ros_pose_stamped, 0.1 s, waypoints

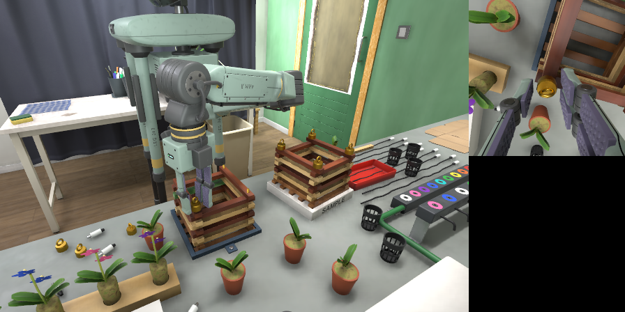R 668 -167 139, 0 0 -100, -29 96 0, 32. Base. Camera 1097 -297 471, -79 41 -46, 47 88 -1
pose: {position: {x: 0.6682, y: -0.1667, z: 0.1388}, orientation: {x: 0.146, y: -0.989, z: 0.001, w: 0.002}}
gripper: {position: 0.0323}
base: {forward: 0.0000, left: 0.0000, turn_left: 0.000}

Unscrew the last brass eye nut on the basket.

pose: {position: {x: 0.6682, y: -0.1673, z: 0.1390}, orientation: {x: -0.236, y: -0.972, z: 0.000, w: 0.001}}
base: {forward: -0.0001, left: -0.0003, turn_left: 0.000}
